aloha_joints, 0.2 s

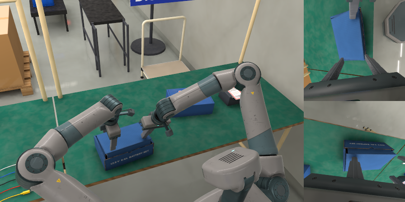R joints 131 18 -119 113 -82 53 96, 591 2 132, 39 18 -90, 5 98 21, 0. L joints 124 37 -105 108 103 -81 -25, 606 172 174, 26 -2 -96, -96 5 -26, 85. Torso joints 514. Base. Camera -181 427 1077, 66 -39 -64, -48 -88 4
[2.165, 0.649, -1.840, 1.884, 1.803, -1.412, -0.435, 0.66, 2.289, 0.314, -2.070, 1.980, -1.436, 0.918, 1.683, 0.00, 0.514, 0.000, 0.000, 0.000]

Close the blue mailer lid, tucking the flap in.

[2.175, 0.654, -1.835, 1.875, 1.815, -1.426, -0.449, 0.66, 2.255, 0.298, -2.106, 2.015, -1.517, 0.879, 1.758, 0.00, 0.513, 0.000, 0.000, 0.000]
